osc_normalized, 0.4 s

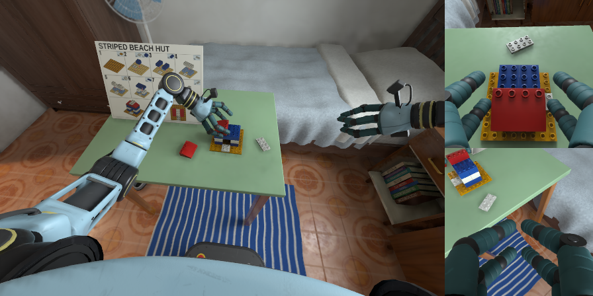R 515 -318 904, 45 59 -67, 79 -61 0, 4, tips 19 -10 131, 19 10 131, -19 11 131, -19 -11 131. L 549 49 816, -1 -76 -65, -100 2 -1, 74, tips 19 46 131, 19 -45 131, -19 -42 132, -19 43 131. Base. Camera 125 7 1261, 58 7 -81, 12 -99 0

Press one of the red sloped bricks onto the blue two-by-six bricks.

[0.000, 0.000, 0.000, 0.000, 0.000, 0.000, 0.92, 0.000, 0.000, 0.000, 0.000, 0.000, 0.000, 0.000, 0.000, 0.000, 0.000, 0.000, 0.000, 0.000, 0.002, 0.045, 0.000, 0.000, 0.000, -0.35, 0.000, 0.000, 0.000, 0.000, 0.000, 0.000, 0.000, 0.000, 0.000, 0.000, 0.000, 0.000, 0.000, 0.000, 0.000]
